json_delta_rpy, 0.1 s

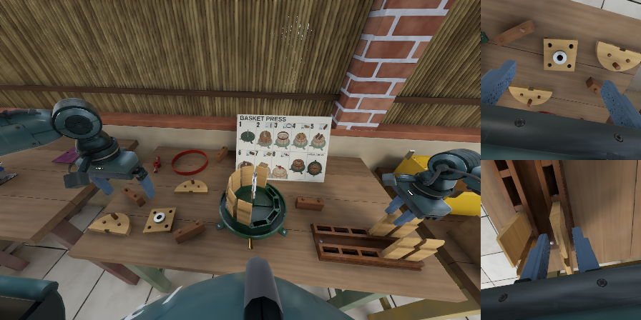R 419 -433 134, 0 0 -100, 100 0 0, 30. L 359 329 236, 0 0 -100, 0 100 0, 110. Base. Camera 114 8 575, 76 7 -64, 9 -100 0

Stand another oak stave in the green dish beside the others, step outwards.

{"right": {"position": {"x": -0.4, "y": 0.2, "z": -3.9}}}
